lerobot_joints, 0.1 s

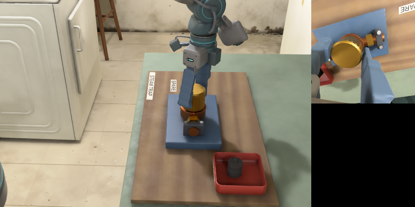R joints -24 54 72 0 54 52, 650 283 95, -1 0 -100, 47 88 0, 69. Torso joints 302. Base. Camera 643 -634 691, -10 82 -57, 99 11 -2
{"j1.pos": -24.5, "j2.pos": 53.9, "j3.pos": 72.1, "j4.pos": 0.1, "j5.pos": 54.1, "j6.pos": 52.5, "grip.pos": 77, "t1.pos": 301.8, "forward.pos": 0.0, "left.pos": 0.0, "turn_left.pos": 0.0}

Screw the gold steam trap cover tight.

{"j1.pos": -25.3, "j2.pos": 51.9, "j3.pos": 76.1, "j4.pos": 0.2, "j5.pos": 52.0, "j6.pos": 22.4, "grip.pos": 76, "t1.pos": 301.8, "forward.pos": 0.2, "left.pos": 0.2, "turn_left.pos": 0.0}
